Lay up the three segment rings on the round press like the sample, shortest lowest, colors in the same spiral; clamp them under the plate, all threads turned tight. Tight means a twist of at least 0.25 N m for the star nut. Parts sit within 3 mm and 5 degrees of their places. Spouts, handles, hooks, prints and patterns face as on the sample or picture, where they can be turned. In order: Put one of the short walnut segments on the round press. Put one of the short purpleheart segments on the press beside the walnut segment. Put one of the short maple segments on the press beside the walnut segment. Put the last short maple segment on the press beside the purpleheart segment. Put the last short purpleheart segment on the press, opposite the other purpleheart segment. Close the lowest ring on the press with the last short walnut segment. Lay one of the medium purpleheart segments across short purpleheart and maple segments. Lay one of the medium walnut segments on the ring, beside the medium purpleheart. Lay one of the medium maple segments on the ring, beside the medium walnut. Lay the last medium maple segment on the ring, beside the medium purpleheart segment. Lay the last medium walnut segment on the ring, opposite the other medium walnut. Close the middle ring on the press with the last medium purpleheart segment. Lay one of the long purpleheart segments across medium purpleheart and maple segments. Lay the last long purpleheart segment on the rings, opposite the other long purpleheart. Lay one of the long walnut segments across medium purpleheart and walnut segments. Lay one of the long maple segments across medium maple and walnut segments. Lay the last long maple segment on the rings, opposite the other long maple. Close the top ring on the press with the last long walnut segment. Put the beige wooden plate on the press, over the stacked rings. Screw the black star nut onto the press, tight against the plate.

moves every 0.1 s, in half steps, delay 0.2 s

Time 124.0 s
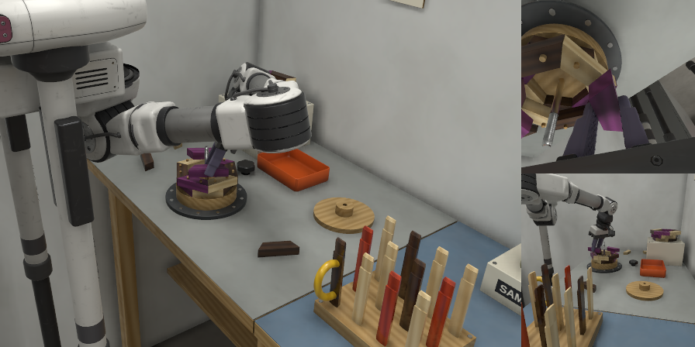C528 R473651537461592494512499401025e507583453

R500520500503500504500
R500528500
R500528500
R499518502
hold
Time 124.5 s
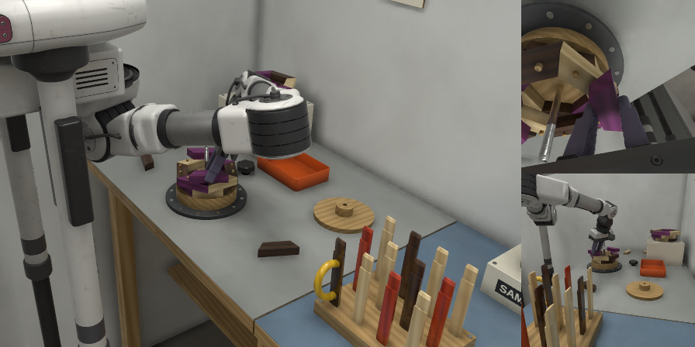C528 R473656537459591495512500401025e507585452

hold
R500500500
hold
hold
hold
R500500500500500500512
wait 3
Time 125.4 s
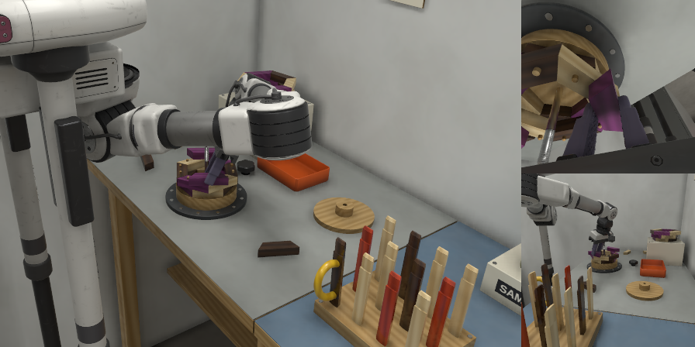C528 R473657537459591495512500401025e508586453

hold
hold
R503490499501500498500
R508464493500500496500
R522452480501498489500
R549472453504498484500
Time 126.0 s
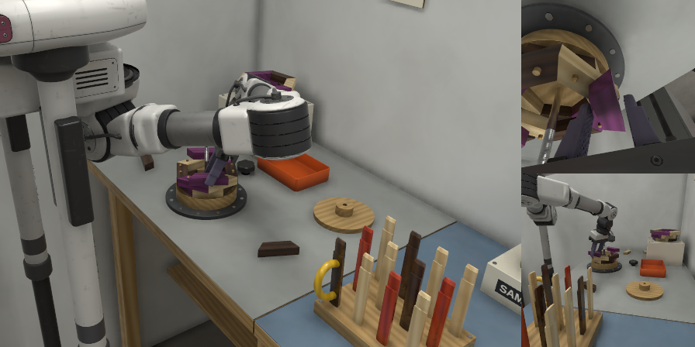C528 R473656537460591495512500401037e507585453

R571502433503498481500
R580524424502498479500
R579534426503496477513e446514430
R576540427503496477500
R576542427503496477500
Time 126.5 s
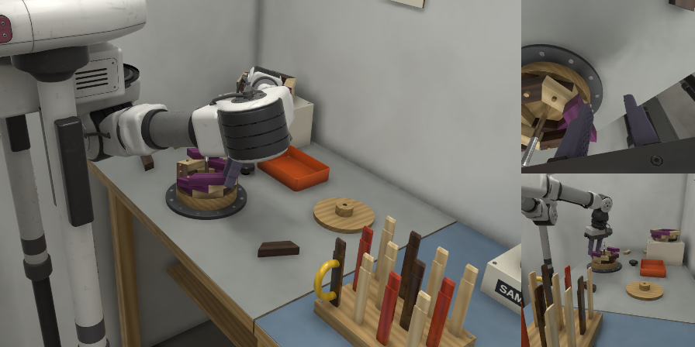C528 R487652525473596497513500401037e496581438

R577544429503496477500
R572542434505498478500
R562538442503498481500
R545530456503498486500
R524516479
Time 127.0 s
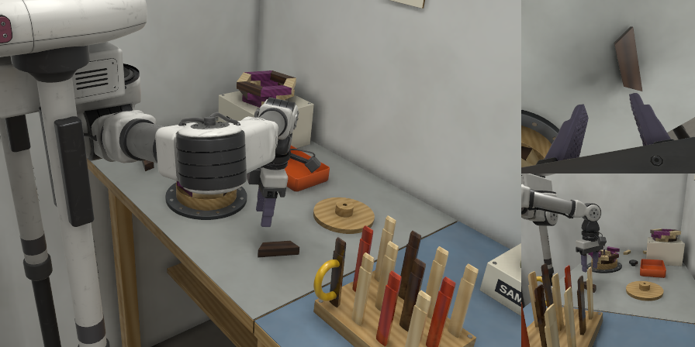C528 R506663506493600500517501401050e482586422

hold
hold
hold
R503526499498500499500
R504550500496500498500
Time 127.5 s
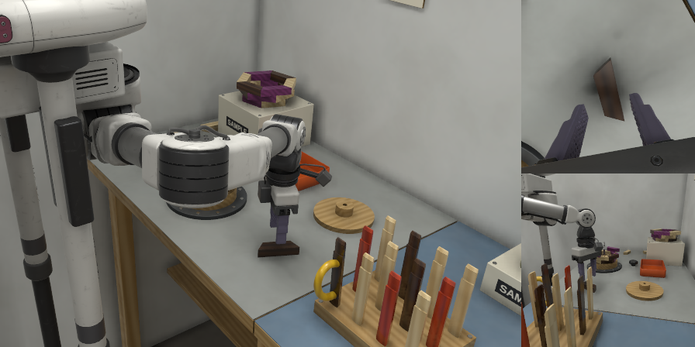C528 R512667500499600501518501402050e478588419

R502554501
R500542500
R500522500
hold
R500500500
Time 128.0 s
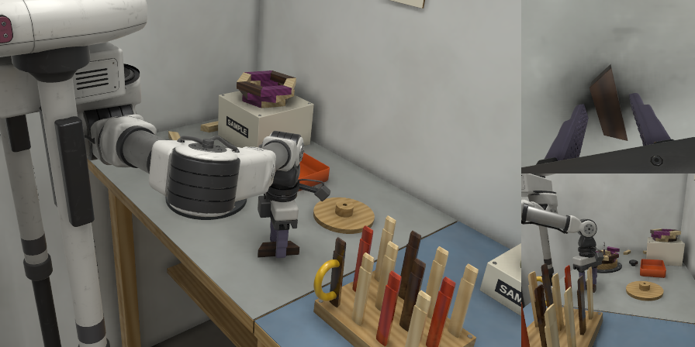C528 R513677500500600500518500402050e481592420

R500500500500500500460
R500500500500500500460
R500500500500500500460
hold
R500500500500500500462
hold
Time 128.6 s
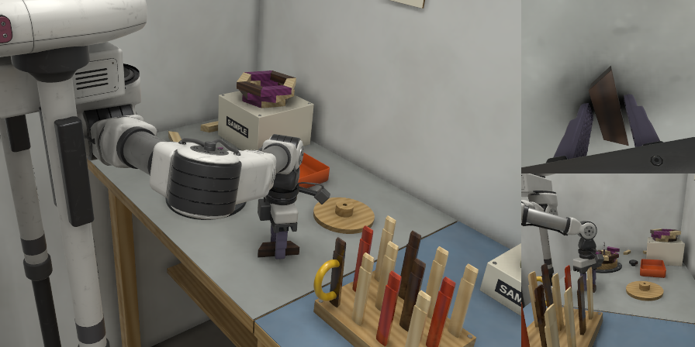C528 R513678500500600500518500402030e481593420

R500496500
R500476500500492500500
R499454502500482500500
R495446509500472500500e492476498
R492448516500466500500e497482501
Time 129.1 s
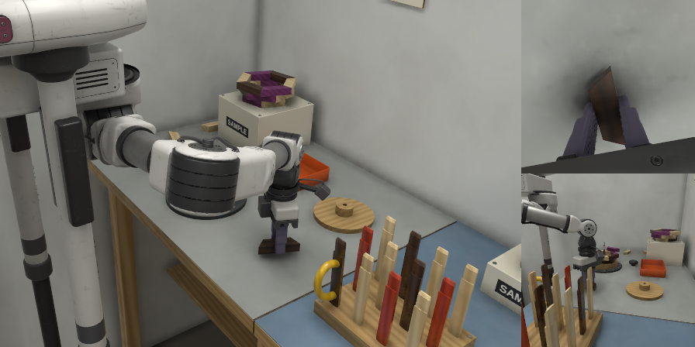C528 R513675500500600500522500402025e481592420

R490454524500462500500
R489460530500462500500
R486466536500462500500
R483470536499462502500
R482472540499462502500
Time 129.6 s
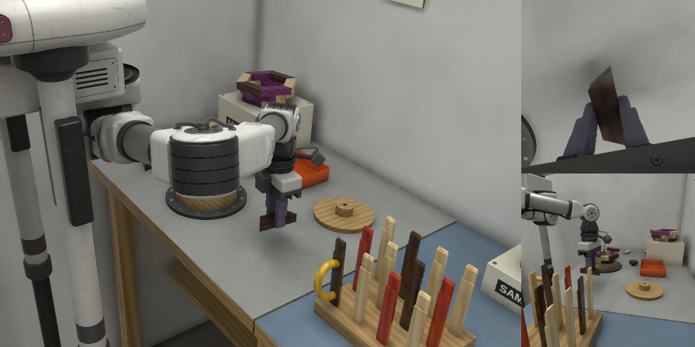C528 R511662506501600500552499414025e481586422

R482476543500462500500
R482478544500462500500
R481480546502464501500
R481484546502464501500
R481486546500462500500
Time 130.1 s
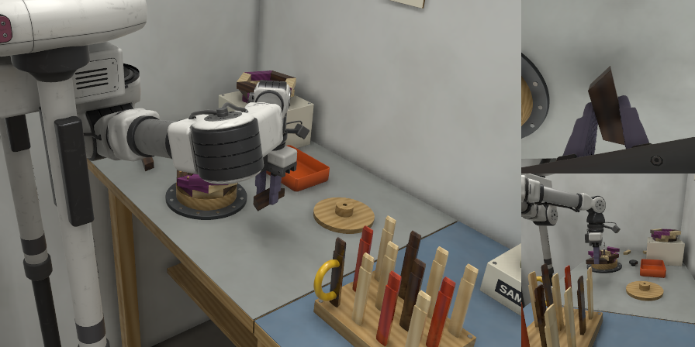C528 R506655517500600500578499438025e489584429

R481486546500462500500
R481486546500462500500
R480488548500464500500
R480490548500464500500
R480492548500462500500
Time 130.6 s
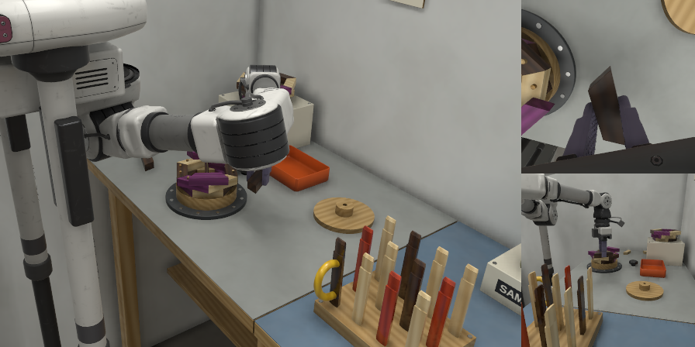C528 R501651529500600500595500468025e498583439

R480492548500462500500
R480494548502462501500
R480494548502462501500
R480496548500462500500
R480496548500464500500
